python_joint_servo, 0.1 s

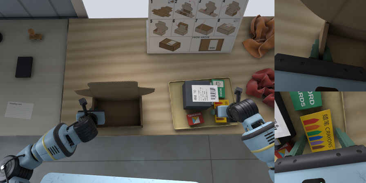R joints 105 63 -79 89 79 -78 25, 566 -435 20, 15 0 -99, 0 -100 0, 83. L joints 91 34 -66 109 37 -90 65, 586 149 34, 53 2 -84, 2 -100 -1, 9. Torso joints 343. Base. Camera 390 -44 1023, 27 0 -96, -1 -100 0
right.servo_j([1.836, 1.107, -1.382, 1.549, 1.383, -1.367, 0.441])
right.gripper.move(0.083)
left.servo_j([1.581, 0.586, -1.159, 1.897, 0.648, -1.569, 1.133])
left.gripper.move(0.009)
torso.move(0.343)
base.move(0.000, 0.000, 0.000)

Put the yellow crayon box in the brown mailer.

right.servo_j([1.849, 1.103, -1.406, 1.541, 1.389, -1.358, 0.443])
right.gripper.move(0.080)
left.servo_j([1.581, 0.583, -1.164, 1.892, 0.643, -1.570, 1.133])
left.gripper.move(0.006)
torso.move(0.344)
